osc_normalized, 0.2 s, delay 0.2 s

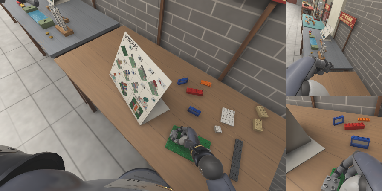R 363 -85 40, 17 61 -77, 96 -29 -1, 15, tips 17 26 124, 15 67 125, 7 45 62, -10 43 56, -22 41 51. L 420 368 560, 73 -39 -56, -52 -85 -8, 96, tips 15 12 123, 21 -106 124, 4 -106 125, -13 -107 122, -28 -104 102. Base. Head 13 55. Camera 120 16 680, 55 12 -82, 22 -98 0

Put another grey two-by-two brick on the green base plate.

[-0.002, 0.003, -0.004, 0.000, 0.000, 0.000, 1.00, 0.000, 0.013, -0.012, 0.006, -0.014, -0.013, 0.000, 0.000, 0.000, 0.000, 0.000, 0.000, 0.000, 0.000, 0.000, 0.000, 0.000, 0.000, 0.000, 0.000, 0.000, -1.00, 0.000, 0.000, 0.000, 0.000, 0.000, 0.000, 0.000, 0.000, 0.000, 0.000, 0.000, 0.000, 0.000, 0.000, 0.000, 0.000, 0.000, 0.000, 0.000, 0.000]
